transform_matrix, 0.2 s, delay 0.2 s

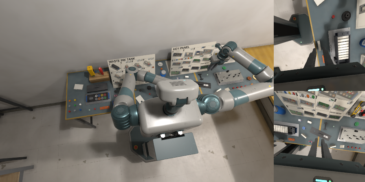R 414 -518 262, 0 0 -100, 0 -100 0, 16. L 274 -154 90, 0 0 -100, 100 -2 0, 28. Base. Camera -93 177 1265, 38 -5 -92, -16 -99 -1
right matrix: 1.000 -0.003 -0.002 0.414 -0.003 -1.000 0.002 -0.518 -0.002 -0.002 -1.000 0.262; gripper: 0.016
left matrix: 0.016 1.000 0.002 0.274 1.000 -0.016 0.002 -0.154 0.002 0.002 -1.000 0.090; gripper: 0.028
base: 0.000 0.000 0.000

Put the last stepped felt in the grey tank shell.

left matrix: 0.018 1.000 0.003 0.274 1.000 -0.018 0.002 -0.154 0.002 0.003 -1.000 0.047
